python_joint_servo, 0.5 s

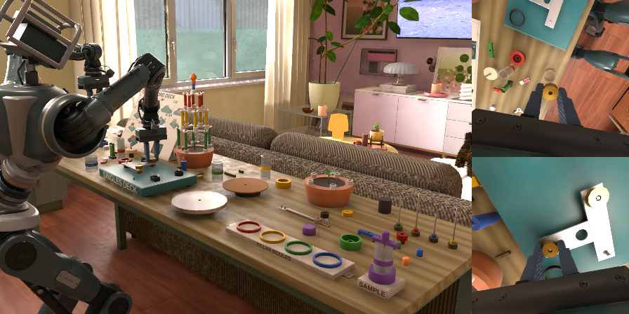R joints 119 -5 -133 81 -45 57 162, 466 30 71, -1 0 -100, -98 21 1, 25. L joints 148 51 -121 120 -53 89 -26, 341 210 262, 0 0 -100, -100 -9 0, 25. Torso joints 276. Base. Camera -544 -1476 562, 67 69 -26, 72 -70 0
right.servo_j([2.081, -0.087, -2.330, 1.405, -0.793, 1.000, 2.821])
right.gripper.move(0.025)
left.servo_j([2.580, 0.885, -2.115, 2.087, -0.920, 1.549, -0.454])
left.gripper.move(0.025)
torso.move(0.276)
base.move(0.000, 0.000, 0.000)

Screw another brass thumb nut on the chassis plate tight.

right.servo_j([2.000, -0.020, -2.202, 1.403, -0.964, 1.092, 2.085])
right.gripper.move(0.040)
left.gripper.move(0.022)
